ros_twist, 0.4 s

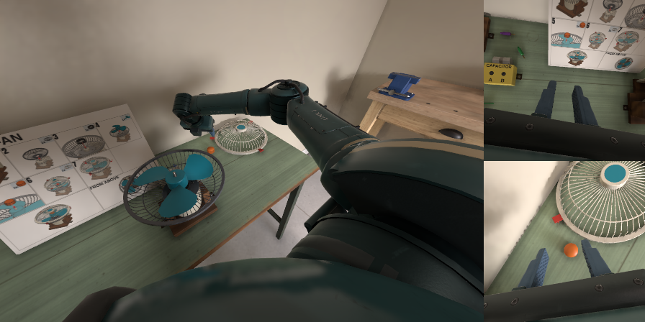R 651 -298 111, 38 -42 -82, -74 -67 0, 53. L 484 296 267, 54 -8 -84, -14 -99 0, 27. Base. Head -38 43. Camera 94 -51 505, 57 -45 -69, -62 -78 0

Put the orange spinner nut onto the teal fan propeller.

right_twist: {linear: {x: 0.009, y: -0.013, z: -0.050}, angular: {x: 0.00, y: -0.02, z: -0.10}}
right_gripper: {position: 0.053}
left_twist: {linear: {x: 0.000, y: 0.000, z: 0.000}, angular: {x: 0.00, y: 0.00, z: 0.00}}
left_gripper: {position: 0.027}
cmd_vel: {linear: {x: 0.000, y: 0.000}, angular: {z: 0.000}}
head: {pan: 0.00, tilt: 0.00}
